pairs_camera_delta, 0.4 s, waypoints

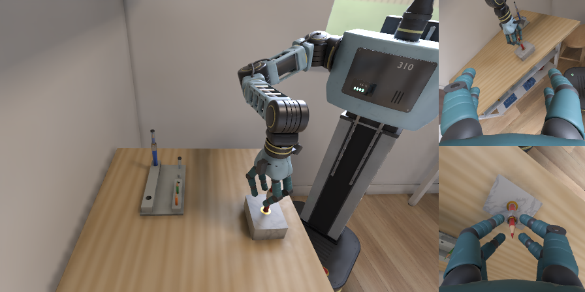R 118 122 605, -8 82 56, 61 49 -63, 23, tips 19 -19 131, 19 20 131, -19 19 131, -19 -19 131. L 455 47 408, -85 32 42, 42 -5 90, 112, tips 19 66 131, 19 -66 131, -19 -66 131, -19 66 131. Base. Camera 551, 8 -82 -56

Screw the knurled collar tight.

R: position x=+15 y=+6 z=-6 rotation rx=+4.4 ry=-43.8 rz=-29.8 grip=-1 thumb thumb_x=+0 thumb_y=+0 thumb_z=+0 index index_x=+0 index_y=+0 index_z=+0 middle middle_x=+0 middle_y=+0 middle_z=-1 ring ring_x=+0 ring_y=+0 ring_z=+0 | L: position x=+0 y=+0 z=+0 rotation rx=-0.1 ry=+0.0 rz=+0.0 | base forward=+0 left=+0 turn_left=+0.0
